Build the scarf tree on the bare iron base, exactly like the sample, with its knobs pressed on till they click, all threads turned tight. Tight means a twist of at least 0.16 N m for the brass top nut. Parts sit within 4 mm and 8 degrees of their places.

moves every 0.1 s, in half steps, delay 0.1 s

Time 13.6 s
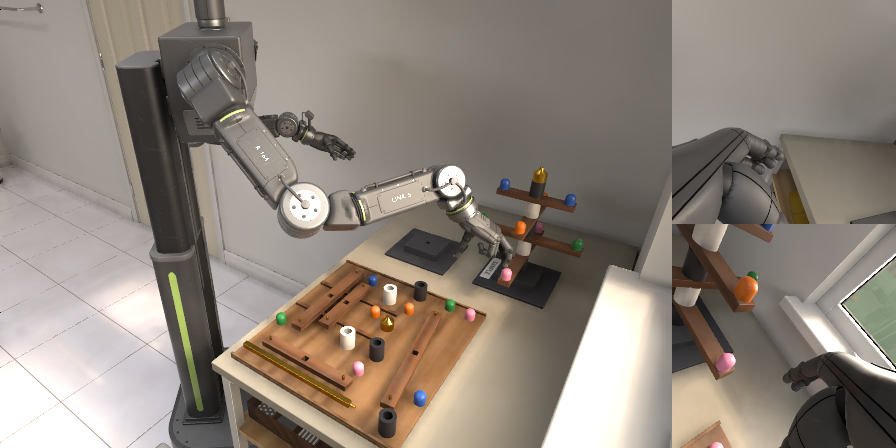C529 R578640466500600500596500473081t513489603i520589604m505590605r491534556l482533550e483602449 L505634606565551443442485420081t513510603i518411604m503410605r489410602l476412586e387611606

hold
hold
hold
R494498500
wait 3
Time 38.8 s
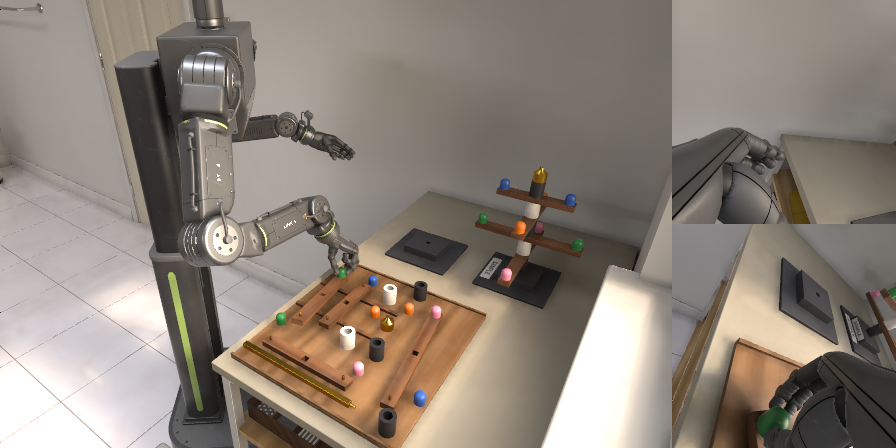C529 R503673503495599486591511541014t511525603i521551605m505552605r492536547l482535543e441614440 L504634606565551443442484420081t513510603i518411604m503410605r489410602l476412586e387611606

R493486487526500489500t503522492i497488496m500489495
R495490491520500492500t503519494i499489496m502491496
Rt501517495i499490497m500493497
Rt501511497i499494498m500496498
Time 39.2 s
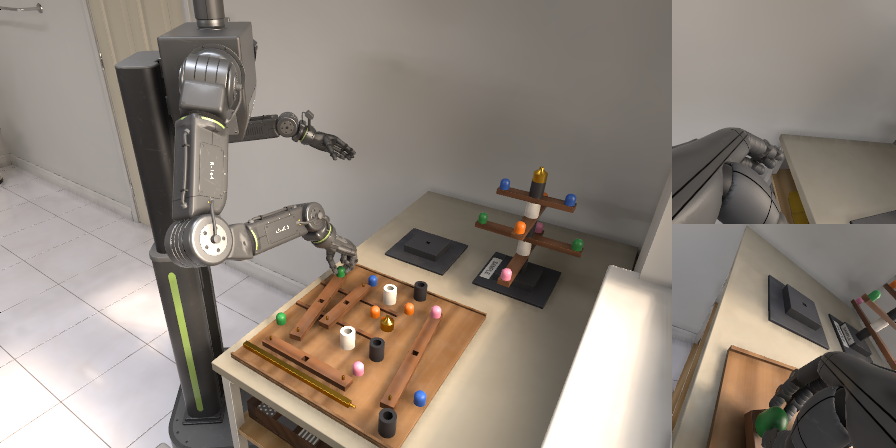C529 R502671502500600500591501541015t512524604i520552605m505551605r492536546l482535543e437609434 L504634605565551443442485420081t513510603i518411604m503410605r489410602l476412586e387611606

Rt500511497
Rt500510497
Rt500510498m501496499
Rt500505499i499497499m500498499
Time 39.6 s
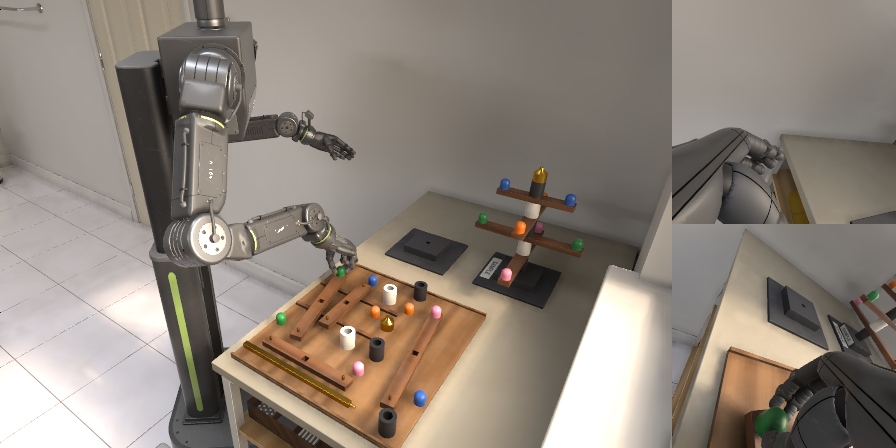C529 R502671502500600500591500541016t512523604i520552605m505551605r492536546l482535543e437609434 L504634606565551443442485420081t513510603i518411604m503410605r489410602l476412586e387611606

R500502500t500501500i500500501m499500500
R500498500t500499500i500501500m499501500
R500492500t500499500i500502500m500502500
R500482500t500498500i500502500m500502500
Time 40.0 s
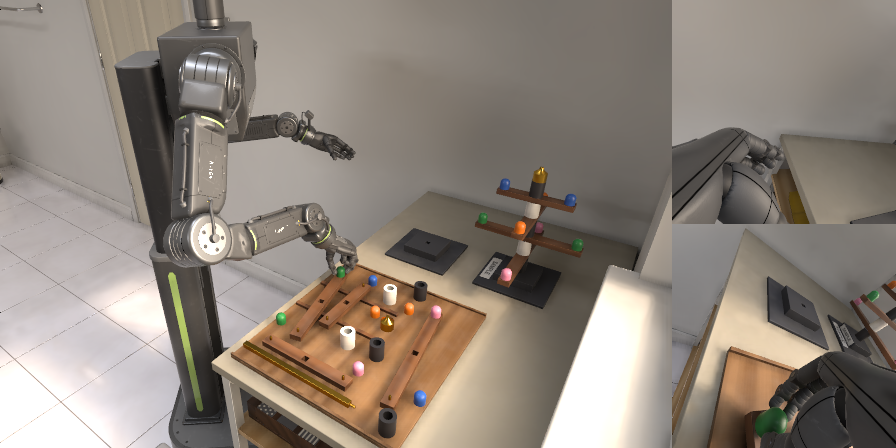C529 R502671502500600500591500541019t512521605i521554606m504553605r492536546l482535543e437609434 L504634606565551443442485420081t513510603i518411604m503410605r489410602l476412586e387611606

R500470500t500498500i500503500m500503500
R513462499501504499500t500492500i500509500m500510500r500499503l500499503
R540460495501510499500t501494500m501510500l500499502
R568474493500518500500r500498506l501498505
